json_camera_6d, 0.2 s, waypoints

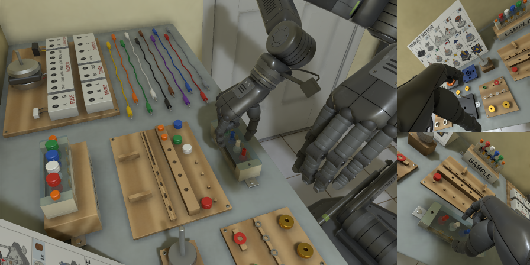R 78 14 687, -1 74 67, -94 23 -27, 30, tips 15 15 125, 15 76 125, 6 44 65, -10 42 57, -22 41 52. L 173 22 392, -2 74 67, 86 -33 39, 96, tips 15 12 123, 21 -106 124, 4 -106 125, -13 -107 122, -28 -104 102. Camera 517, 2 -74 -67
{"right": {"position": [0.078, 0.014, 0.687], "rotation": [0.348, 0.636, -0.689, -0.937, 0.226, -0.265], "gripper": 0.030, "thumb": [0.015, 0.015, 0.125], "index": [0.015, 0.076, 0.125], "middle": [0.006, 0.044, 0.065], "ring": [-0.010, 0.042, 0.057], "little": [-0.022, 0.041, 0.052]}, "left": {"position": [0.173, 0.022, 0.392], "rotation": [-0.510, -0.586, 0.630, 0.860, -0.332, 0.387], "gripper": 0.096, "thumb": [0.015, 0.012, 0.123], "index": [0.021, -0.106, 0.124], "middle": [0.004, -0.106, 0.125], "ring": [-0.013, -0.107, 0.122], "little": [-0.028, -0.104, 0.102]}}

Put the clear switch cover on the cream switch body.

{"right": {"position": [0.078, 0.014, 0.687], "rotation": [0.348, 0.636, -0.689, -0.937, 0.226, -0.265], "gripper": 0.015, "thumb": [0.016, 0.019, 0.125], "index": [0.015, 0.072, 0.125], "middle": [0.006, 0.044, 0.064], "ring": [-0.010, 0.042, 0.057], "little": [-0.021, 0.040, 0.052]}, "left": {"position": [0.173, 0.022, 0.392], "rotation": [-0.509, -0.586, 0.630, 0.860, -0.331, 0.387], "gripper": 0.096, "thumb": [0.015, 0.012, 0.123], "index": [0.021, -0.106, 0.124], "middle": [0.004, -0.106, 0.125], "ring": [-0.013, -0.107, 0.122], "little": [-0.028, -0.104, 0.102]}}
